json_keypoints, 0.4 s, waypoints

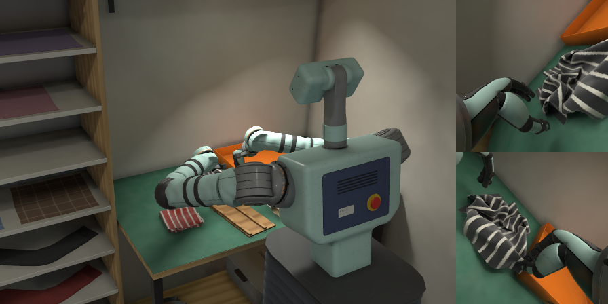R 624 -37 69, 2 0 -100, 100 -1 2, 0, tips 12 26 104, 17 37 104, 4 39 104. L 659 147 59, 24 0 -97, -97 0 -24, 52, tips 13 -7 105, 18 -71 106, 3 -71 105. Base. Camera -886 870 1013, 78 -44 -44, -48 -87 2
{"right": {"points": [621.6, -36.9, 188.7, 614.2, -36.9, 68.5, 634.2, -37.0, 68.9], "thumb": [12.1, 26.4, 104.3], "index": [16.6, 37.3, 103.8], "middle": [3.5, 39.0, 104.3]}, "left": {"points": [630.7, 146.2, 175.9, 624.1, 146.8, 50.8, 693.7, 146.4, 67.7], "thumb": [12.5, -7.2, 104.6], "index": [17.8, -71.3, 105.5], "middle": [3.4, -71.4, 105.4]}, "base": [0.0, 0.0, 0.000]}

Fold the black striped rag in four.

{"right": {"points": [622.7, -35.4, 187.9, 615.3, -35.5, 67.7, 635.3, -35.6, 68.2], "thumb": [14.5, 43.8, 98.3], "index": [16.3, 28.3, 99.6], "middle": [3.9, 35.9, 102.4]}, "left": {"points": [630.6, 146.1, 175.9, 624.0, 146.8, 50.8, 693.7, 146.4, 67.7], "thumb": [12.6, -7.0, 104.6], "index": [17.8, -71.5, 105.5], "middle": [3.4, -71.6, 105.4]}}
